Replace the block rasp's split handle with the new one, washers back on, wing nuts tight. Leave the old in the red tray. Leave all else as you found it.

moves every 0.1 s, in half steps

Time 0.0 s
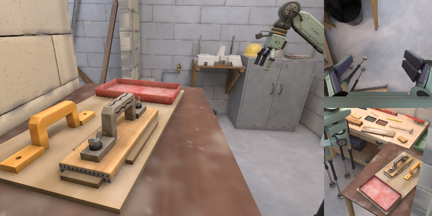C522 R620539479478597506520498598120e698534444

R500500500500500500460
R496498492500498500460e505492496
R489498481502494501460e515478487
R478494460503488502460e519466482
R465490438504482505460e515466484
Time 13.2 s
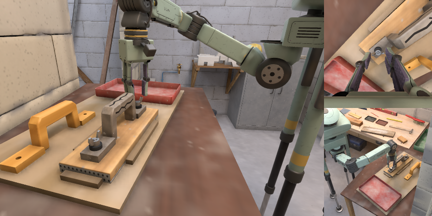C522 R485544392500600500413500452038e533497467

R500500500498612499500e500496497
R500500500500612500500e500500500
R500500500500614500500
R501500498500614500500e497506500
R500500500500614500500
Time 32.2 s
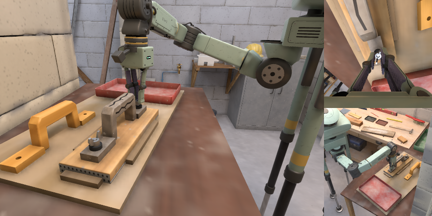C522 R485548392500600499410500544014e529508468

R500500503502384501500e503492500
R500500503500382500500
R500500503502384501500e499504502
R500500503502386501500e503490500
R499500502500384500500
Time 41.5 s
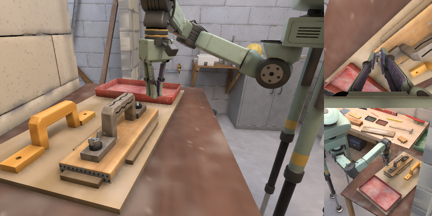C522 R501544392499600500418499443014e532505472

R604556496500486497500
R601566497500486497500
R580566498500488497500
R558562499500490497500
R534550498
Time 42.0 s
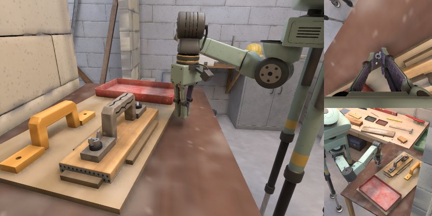C522 R521559391500600500424500435014e534512479

R516536499
R504520501
R500508500
hold
hold
hold
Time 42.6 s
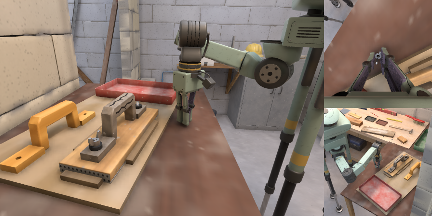C522 R523564391500600500425500434014e534514480

R500500500500500500516
hold
hold
hold
hold
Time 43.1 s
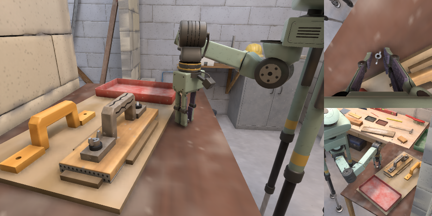C522 R523564391500600500425500434030e534514480

hold
R500496500500500500505
R500492500
R496478499
R487462500500504500500
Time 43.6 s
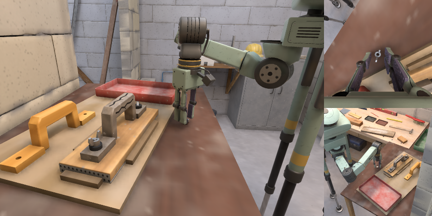C522 R522561391500600500425500434035e534513480

R470448500500514500500
R448440503500524500500
R426440501500532500500
R408446502500540500500
R396458504500546503500
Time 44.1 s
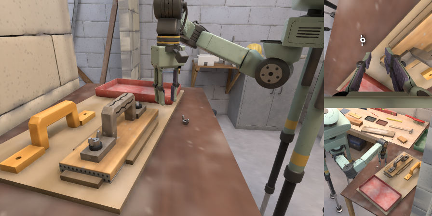C522 R504546392501600500410501457035e534505476

R394472504500546503500
R405486502500542503500
R426500501500532500500
R453508502502520501500
R476510502500510503500
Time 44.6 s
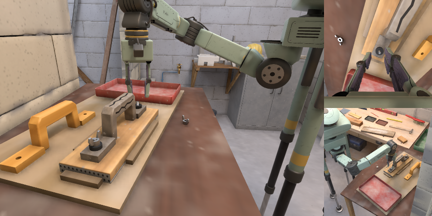C522 R485544392501600500401501485035e531502468

R493506500
hold
hold
hold
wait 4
R500510500
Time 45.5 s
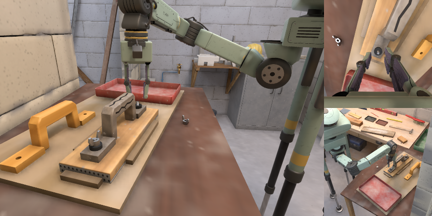C522 R485545392500600500401500486035e531503468

R500520500
R500530500
R498530499
R500524500
R500514500
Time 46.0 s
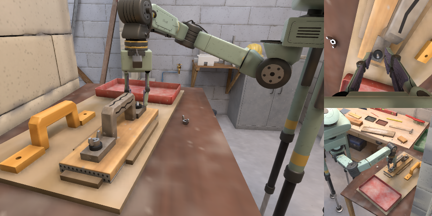C522 R485551392500600500401500485035e530505469

hold
R500502500
R500500500500502500465
hold
hold
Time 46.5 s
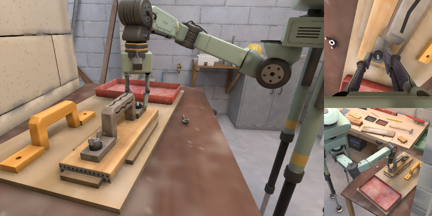C522 R485552392500600500401500486032e530506469

hold
hold
hold
hold
hold
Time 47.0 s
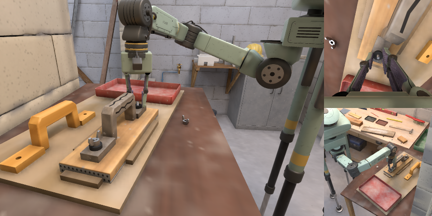C522 R485552392500600500401500486023e530506469

hold
hold
R500496500
R500488500
R500476500
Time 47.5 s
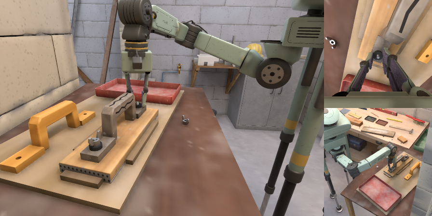C522 R485551392500600500401500486023e530505469

R501466498
R501452498
R504442498500502500500
R517440491500512500500
R535448481500528500500
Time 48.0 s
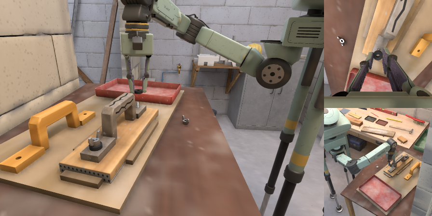C522 R486538391500600500401500490023e532499467

R557474468501548498500
R576506457501562498500
R587540453498570499500e499504502
R585564455498570499500e490520503
R577582459498566499500e478542499
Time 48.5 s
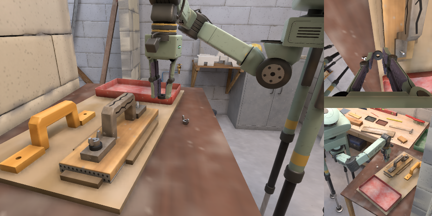C522 R506542381500600500410499543023e533495466

R566586463498556499500e476542492
R554588469498544499500e480534493
R540578478498532499500e488520493
R521556489498518499500e492516497
R508536496500508500500e496510499
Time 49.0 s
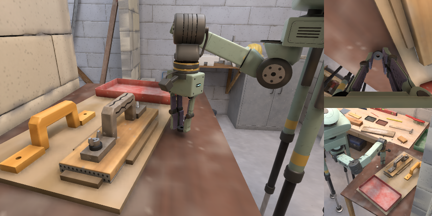C522 R518562374500600500430500572023e529503464

R503520500e497508500
R500508500
hold
hold
R500502500500500500513
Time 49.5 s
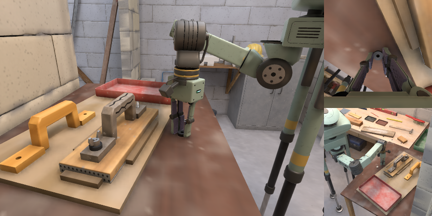C522 R518565374500600500431500572023e528504464

hold
hold
hold
hold
hold
R498496499500502500496
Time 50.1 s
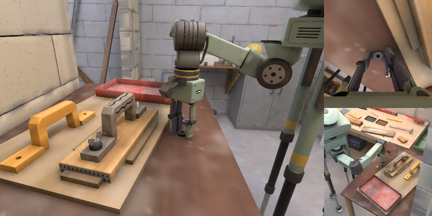C522 R518565374500600500431500572036e528504464

R497488498500504500500
R490474493500514500500
R479456484500532500500e493494482
R467442474500550500500e488496470
R456436466500566500500e493476457
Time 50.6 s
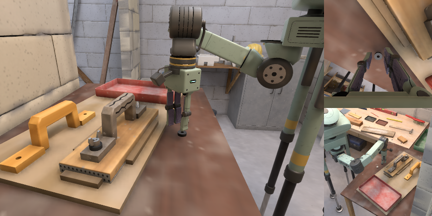C522 R514556371500600500449500586032e527502460

R449436461500576500500e492478448
R448440460500582500500e490484444
R446448459500584500500e493478444
R445454457500584503500
R447460457500584503500e495484441
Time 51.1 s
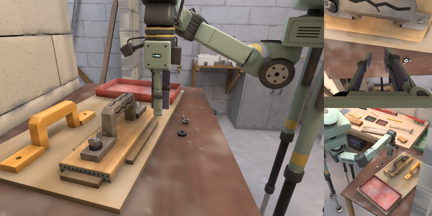C522 R500541360501600500520500598032e526495445

R446466456499584502500e490500437
R446474459500584500500e494496435
R443478459502584501500
R445480457500584503500
R446486459500582503500
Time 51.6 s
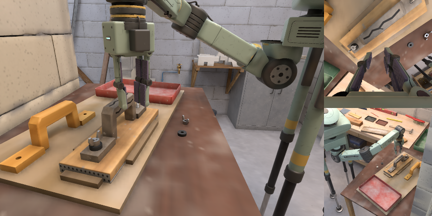C522 R486534349501600500582499557032e525493427

R446494459499584502500
R446504459499582502500
R449514461500578503500
R456526466500568503500
R467532474500550503500
